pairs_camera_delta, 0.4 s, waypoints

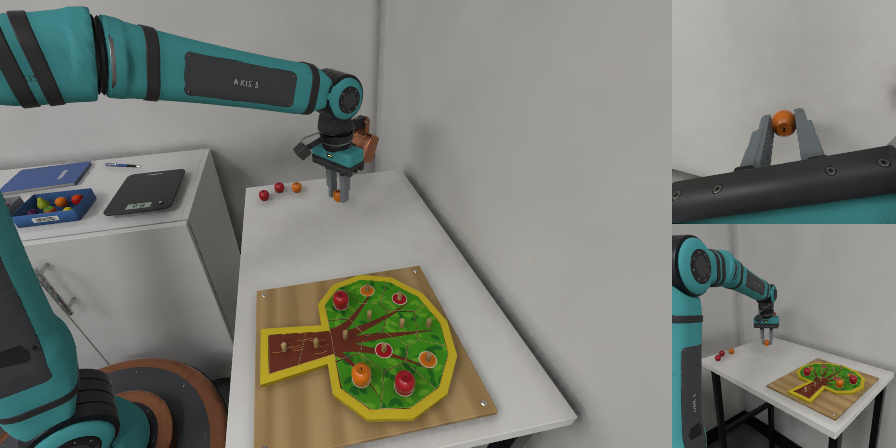R 6 -70 768, 3 79 61, -73 -39 55, 25. Base. Camera 483, -4 -80 -60

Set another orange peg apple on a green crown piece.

position x=+58 y=+101 z=-137 rotation rx=-0.5 ry=+0.1 rz=-0.2 grip=-25 | base forward=+0 left=+0 turn_left=+0.0
